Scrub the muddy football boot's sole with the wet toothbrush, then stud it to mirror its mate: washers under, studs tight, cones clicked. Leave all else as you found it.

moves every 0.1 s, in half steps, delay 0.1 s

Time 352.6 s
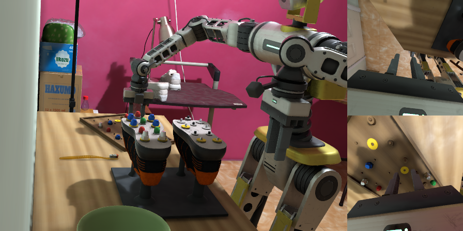C517 R477636656500600500598500519032e530541682 L561582457500600500474500597030e630543444

hold
R498516499
R498530499500498500500
R498532499
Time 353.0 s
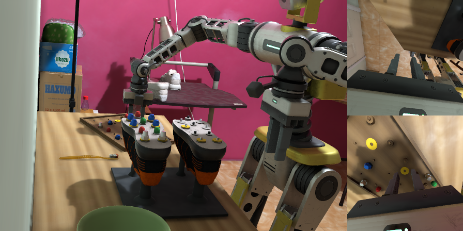C517 R477639656500600500598500519032e530541682 L561582457500600500474500597030e630543444

R500528500
R500516500
hold
hold
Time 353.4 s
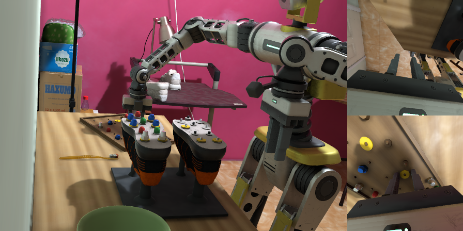C517 R477643656500600500598500520032e527542680 L561582457500600500474500597030e630543444

R500500500500500500497
hold
R500500500500500500497
hold
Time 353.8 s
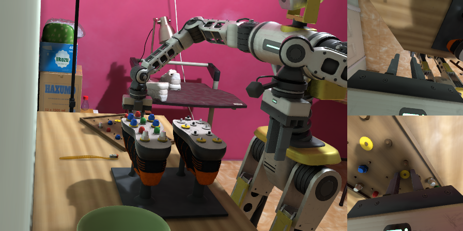C517 R477643656500600500598500520026e527542680 L561582457500600500474500597030e630543444

R500500500500500500497
hold
R500500500500500500497
hold
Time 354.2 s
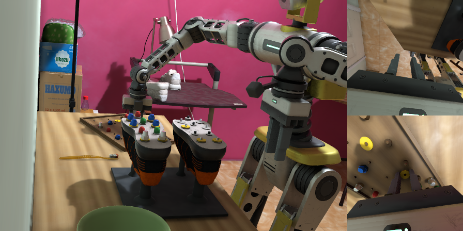C517 R477643656500600500598500520023e527542680 L561582457500600500474500597030e630543444

R500486500
R500460500500500500496
R507436483498492499508
R521422457498476499500
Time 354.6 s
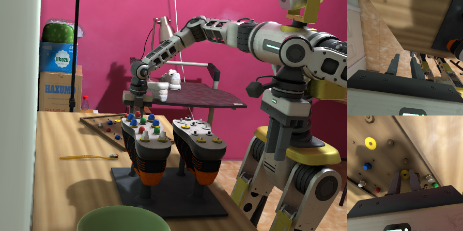C517 R477638656500600500598500521023e529541681 L561582457500600500474500597030e630543444

R534424432500464500500
R543438416500462500500
R547450407501462498500
R546452404501460498500
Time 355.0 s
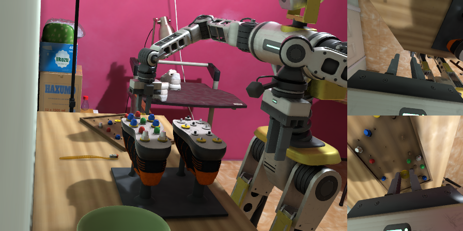C517 R485622640500600500589500545023e535539685 L561582457500600500474500597030e630543444

R547450402498460499500
R548450403498462499500
R549452406500462500500
R548452405500460500500e444484463 Le498500499
